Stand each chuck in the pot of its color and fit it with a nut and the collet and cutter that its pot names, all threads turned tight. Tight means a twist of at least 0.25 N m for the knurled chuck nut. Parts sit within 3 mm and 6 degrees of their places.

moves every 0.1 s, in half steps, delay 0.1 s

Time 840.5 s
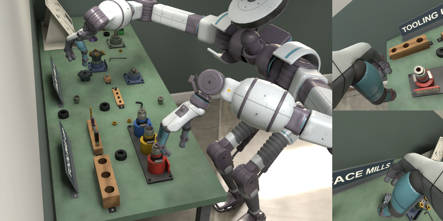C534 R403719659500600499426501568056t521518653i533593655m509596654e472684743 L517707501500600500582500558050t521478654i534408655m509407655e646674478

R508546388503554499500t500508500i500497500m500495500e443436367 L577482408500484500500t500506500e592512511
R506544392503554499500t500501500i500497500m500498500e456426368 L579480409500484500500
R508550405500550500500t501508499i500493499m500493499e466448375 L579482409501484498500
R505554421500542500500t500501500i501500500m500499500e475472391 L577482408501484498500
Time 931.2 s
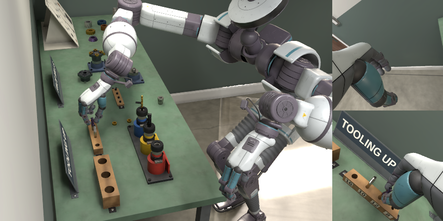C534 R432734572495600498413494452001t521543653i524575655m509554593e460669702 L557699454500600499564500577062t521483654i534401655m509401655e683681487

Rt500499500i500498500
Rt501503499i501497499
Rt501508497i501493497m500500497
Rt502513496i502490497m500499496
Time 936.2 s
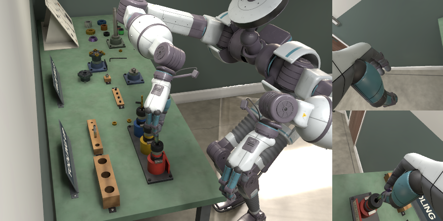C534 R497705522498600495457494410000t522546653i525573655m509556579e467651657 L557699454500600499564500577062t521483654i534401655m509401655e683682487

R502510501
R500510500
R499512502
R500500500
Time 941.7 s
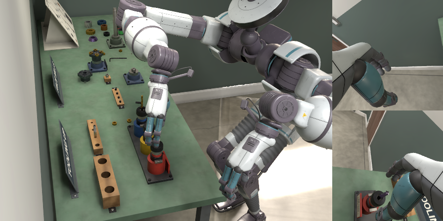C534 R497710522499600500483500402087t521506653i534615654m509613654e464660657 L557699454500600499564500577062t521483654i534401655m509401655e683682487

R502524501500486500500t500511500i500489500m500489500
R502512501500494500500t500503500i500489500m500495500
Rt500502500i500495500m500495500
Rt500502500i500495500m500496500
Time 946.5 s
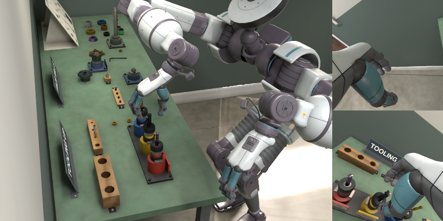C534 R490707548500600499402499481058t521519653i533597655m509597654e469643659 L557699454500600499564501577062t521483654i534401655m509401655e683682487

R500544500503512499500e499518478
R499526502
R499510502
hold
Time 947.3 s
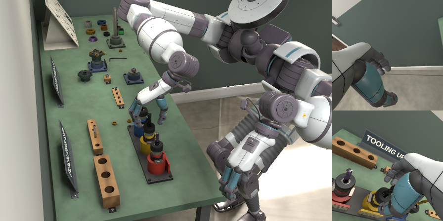C534 R490715548500600500401500488057t521519653i533597655m509597654e469647655 L557699454500600499564500577062t521483654i534401655m509401655e683682487

R499522504t500505500
R500524500t500504500i500495500m500495500
R500522500t500504500i500495500m500495500
R500514500t500504500i500495500m500495500
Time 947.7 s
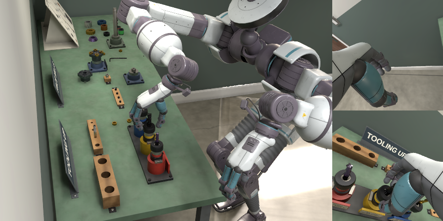C534 R490720548500600500401500488046t521524653i533591655m509591654e468649654 L557699454500600499564500577062t521483654i534401655m509401655e683682487

R500506500500502500500t500504500i500495500m500495500
R500502500500504500500t500499500i500495500m500495500
R500502500500508500500t500504499i500498499m500498499
R500502500500512500500t501514497i499495499m499494498
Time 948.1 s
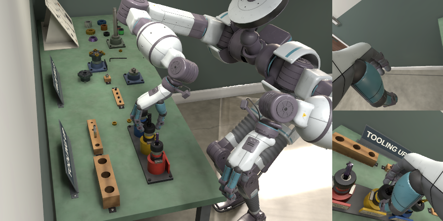C534 R490721548500600500400500490041t521526653i534587655m509587655e468649654 L557699454500600499564500577062t521483654i534401655m509401655e683682487

R502500501500524500500t502524494i499491497m499490496
R500500500500538500500t503526493i499489497m499489496e522474463
R500500500500548500500t503526494i499488497m499487496e531460456
R499500502502556501500t505525494e538450452
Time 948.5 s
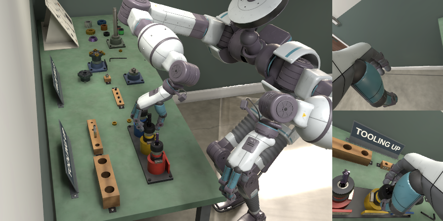C534 R490721548500600500401500515037t519529652i534585654m509587654e472645647 L557699454500600499564500577062t521483654i534401655m509401655e683682487

R499500502502560501500e540458448
R500500500501560503500t507525494
R499500502500560500500
R499500502500558500500t510524494i497489498e515506463
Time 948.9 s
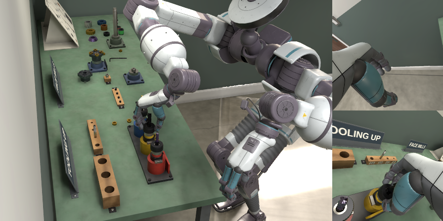C534 R490721548500600499417500555035t515530652i535585654m508586654e478641637 L558699454500600499564500577062t521483654i534401655m509401655e683682487

R499500502502544501500e519492471
R500500500502530501500t514524494e521482478
R502498501500494500500e495502507
Rt515525494
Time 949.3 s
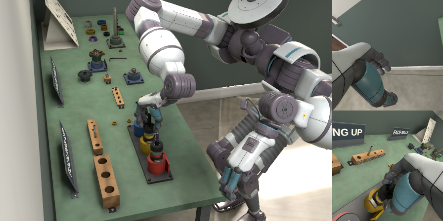C534 R490721548499600500430499571035t515530652i535584654m509586654e481639633 L557699454500600499564500577062t521483654i534401655m509401655e683682487

hold
R500500500i496488497
hold
Rt509517496i497491497m500492497
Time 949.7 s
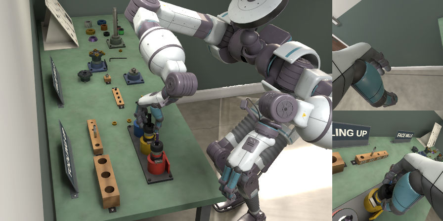C534 R490721548499600500424500565035t518530653i535585655m508586654e479641635 L557699454500600499564500577062t521483654i534401655m509401655e683682487

Rt503505499i500497499m500497499
R500498500t500499500i501500500m500501500
R500496500i501501500
R500490500i500501500m500501500
R500474500t501500500i500501500m500501500
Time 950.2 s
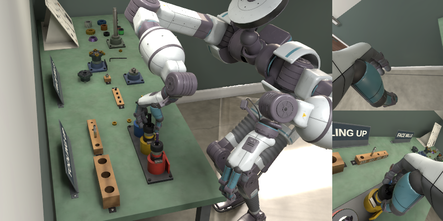C534 R490721548499600500425500566039t517527653i536586655m508587655e479641635 L557699454500600499564500577062t521483654i534401655m509401655e683682487

R500450500500496500500t501497500i500503500m500503500
R502416501500472500500t502493500i499507500m500507500
R499398510500448500500t502491500i499510500m500509500
R486412550500434500500t502494500e481450612
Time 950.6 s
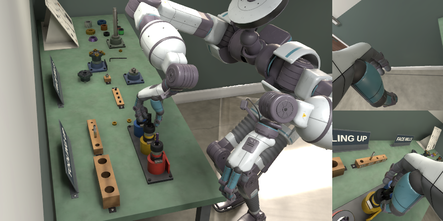C534 R490710548500600500420500560045t519525653i536590655m508591655e480636638 L557699454500600499564500577062t521483654i534401655m509401655e683682487

R473444588500428500500i499504500m501503500e463468657
R466468609499426497500t501499501e461486681
R466486609501430498500e466504685
R476530581501430498500e458552653
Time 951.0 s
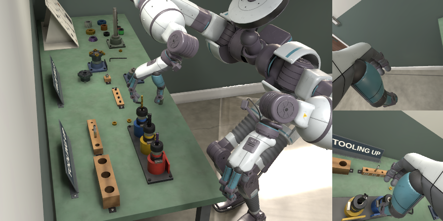C534 R486696563500600500401500513058t520519653i534597655m509597655e474628667 L557699454500600499564500577062t521483654i534401655m509401655e683682487

R487572544501432498500t501500500e456584612
R495588515501444498500e457600567
R497576503500460500500e464594540
R501550498498478499500e481556519
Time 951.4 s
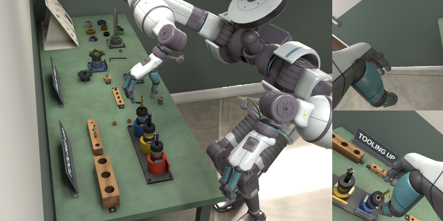C534 R482707575500600500406500466058t521519653i534597655m509597655e466642692 L557699454500600499564500577062t521483654i534401655m509401655e683682487

R500528500498492499500e493524508
R503512499500498500500
hold
hold
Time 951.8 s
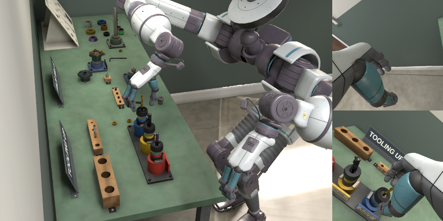C534 R482715575500600500410500456058t521519653i534597655m509597655e463650694 L558699454500600499564500577062t521483654i534401655m509401655e683682487

hold
R497506501t500502500i500499500m500498500
R498514499t500505500i500495500m500495500
R498522499m500495500
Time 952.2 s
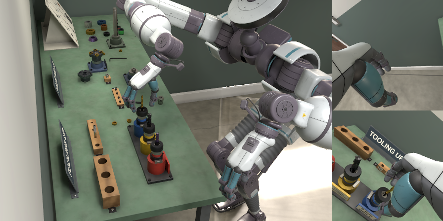C534 R482715575500600500410500456058t521519653i534597655m509597655e463650694 L557699454500600499564500577062t521483654i534401655m509401655e683682487

R498524499t500505500i500495500m500495500
R500520500t500504500i500495500m500495500
R500514500t500504500i500495500m500495500
Rt500504500i500495500m500495500
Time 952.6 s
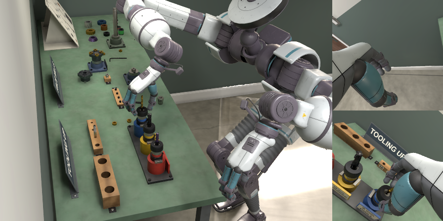C534 R481720575500600500410500456046t522524653i534591655m509590655e462653693 L557699454500600499564500577062t521483654i534401655m509401655e683682487

R500502500500504500500t500499500i500495500m500495500
R500500500498508499500t500499500i500495500m500499500
R500500500500512500500t500501500i499500500
R500500500500524500500t501511498i499496499m499495498
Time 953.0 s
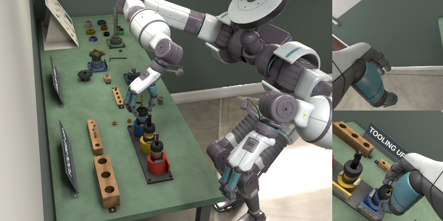C534 R481721575500600500408500460041t521525654i534585655m509587655e462653692 L557699454500600499564500577062t521483654i534401655m509401655e683682487

R501500498500536500500t501521496i499492498m499490497
R500500500500548500500t502521496i499491498e505484444
R500500500502554501500t502522495i499490498m500490497
R500500500502556501500t504524494i498489497m500489496
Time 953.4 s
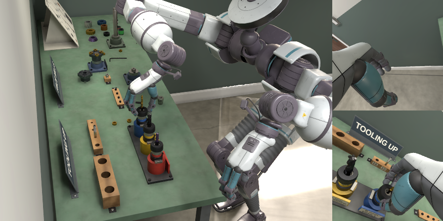C534 R482721575500600499402500482037t520528653i534585654m509585654e463651685 L557699454500600499564500577062t521483654i534401655m509401655e683682487

R500500500502558501500t504525494i498488497m500488496e509482438
R500500500503558499500e520460439
R498500499503558499500e522456444
R500500500502556501500e528450446
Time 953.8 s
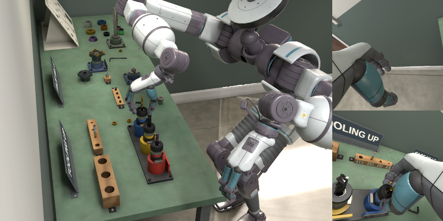C534 R482721575501600500404501528036t520528653i534585654m509585654e466645670 L557699454500600499564500577062t521483654i534401655m509401655e683682487

R500500500502556501500e524462449
R499500502502558501500e522468455
R499502502501556498500e525466458
R499500502501542498500t509525494
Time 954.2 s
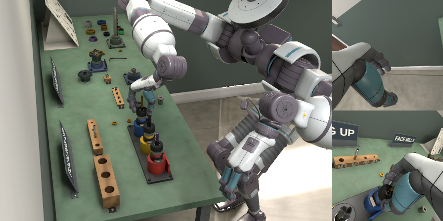C534 R482721575500600500420500560036t517529653i534584654m509585654e470639662 L557699454500600499564500577062t521483654i534401655m509401655e683682487

R501500503502528501500
R501500503502522501500e505496487
R499500502498492499500t513525494
hold
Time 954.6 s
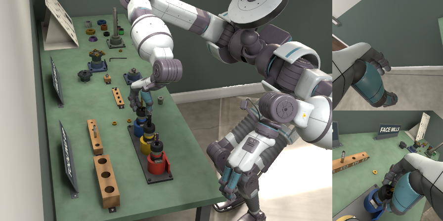C534 R481721574500600500436500577035t515529653i535583654m509586654e473635658 L557699454500600499564500577062t521483654i534401655m509401655e683682487

hold
hold
hold
R500498500t506513498i498494499m499494498
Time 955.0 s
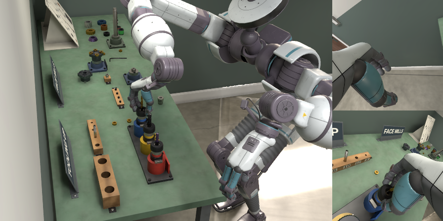C534 R482721575500600499431501572036t518528653i535584654m509585654e472635659 L557699454500600499564500577062t521483654i534401655m509401655e683682487

Rt500499500i500499500m500499500
R498496499i500501500m500501500
R500492500
R500478500t501500500i500501500m500501500
R500458500500496500500i500501500m500501500
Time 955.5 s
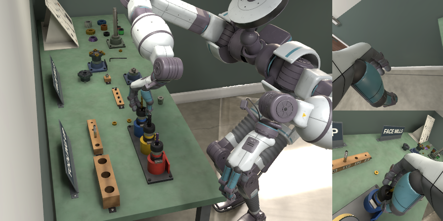C534 R481720575501600499431501572040t517526653i535585655m509586655e472635660 L557699454500600499564500577062t521483654i534401655m509401655e683682487

R500426500502476501500t501496500i500505500m500505500
R503402503502452501500t502494500i499509500m500508500
R519400519500434500500t503491500i499511500m500511500e512454581
R537420541500426500500t503490500i499512500m500511500e506464602
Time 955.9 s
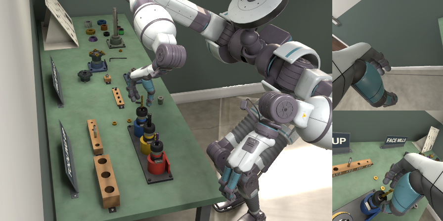C534 R481706575501600500419500559047t518523653i535590655m509591655e474629665 L557699454500600500564500577062t521483654i534401655m509401655e683682487

R556446564500422500500t502489500i500512500m500511500e500484619
R568466577500424500500t501489500i500512500m500511500e486518624
R571478580501428498500t500491500i500510500m500510500e479544620
R563482573501436498500e478558605
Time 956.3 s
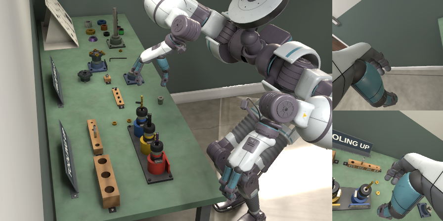C534 R494692588500600500400500501077t521509653i534607655m509606655e473628694 L558699454500600499564500577062t521483654i534401655m509401655e683682487

R546490555501458498500e478558569
R530498534501480498500e486538533
R514502514
hold
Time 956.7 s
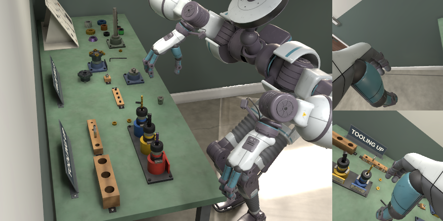C534 R503690599499600500403499475085t521505653i534611655m509611655e470636704 L557699454500600499564501577062t521483654i534401655m509401655e683682487

R501502498
R500502500501500498500
hold
hold
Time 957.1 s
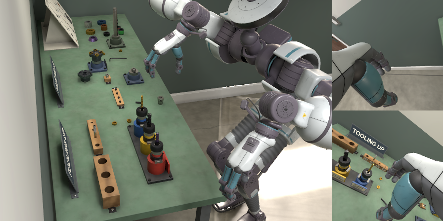C534 R503690599500600501403500475085t521505653i534611655m509611655e470636704 L557699454500600499564500577062t521483654i534401655m509401655e683682487

hold
hold
hold
hold
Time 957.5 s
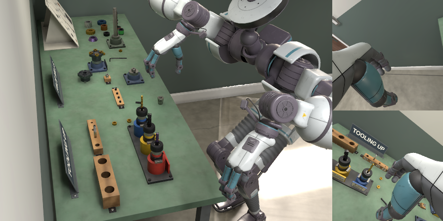C534 R503690599500600501403500475085t521505653i534611655m509611655e470636704 L557699454500600499564500577062t521483654i534401655m509401655e683682487

hold
hold
hold
hold
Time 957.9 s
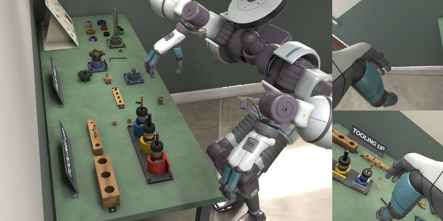C534 R503690599500600501403501475085t521505653i534611655m509611655e470636704 L557699454500600499564500577062t521483654i534401655m509401655e683682487

done
